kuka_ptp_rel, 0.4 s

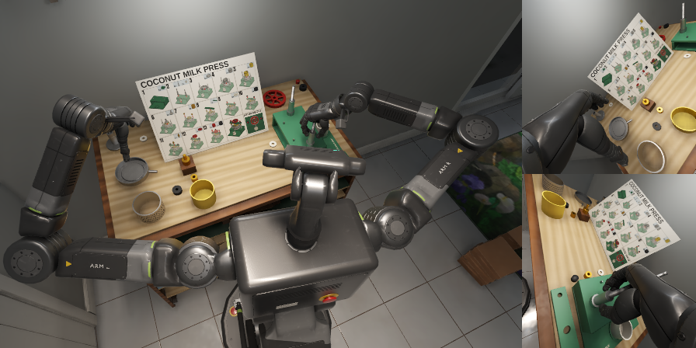R joints 120 60 -112 113 107 -50 -6, 443 -184 152, 0 0 -100, 58 82 0, 23, tips 15 27 125, 24 65 125, 7 66 125, -10 41 61, -21 40 55. L joints 124 80 -78 112 97 -95 24, 371 368 321, 0 0 -100, -98 18 0, 96, tips 15 12 123, 21 -106 124, 4 -106 125, -13 -107 122, -28 -104 102. Torso joints 293. Base. Camera -229 138 977, 54 -12 -83, -19 -98 1

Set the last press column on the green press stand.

R: PTP_REL {A1 -10.70, A2 -7.66, A3 10.02, A4 -17.64, A5 22.32, A6 -20.57, A7 -51.32}
R: GRIP(22.8)
L: PTP_REL {A1 -0.11, A2 0.09, A3 -0.07, A4 0.10, A5 -0.05, A6 0.14, A7 -0.01}
SET_torso({t1 0.9})
